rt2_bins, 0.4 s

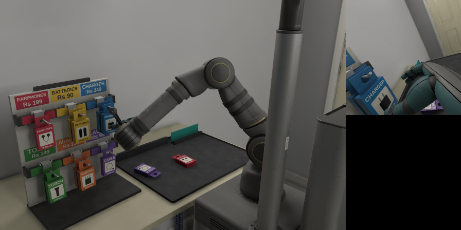R 488 235 277, 96 5 -28, 5 -100 -1, 65, tips 12 0 105, 18 78 105, 3 78 105. Base. Camera -408 795 682, 70 -63 -34, -67 -74 0

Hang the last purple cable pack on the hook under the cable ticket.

0 134 82 89 122 185 138 49 128 128 128 128 128 128 128 128 128 128 128 128
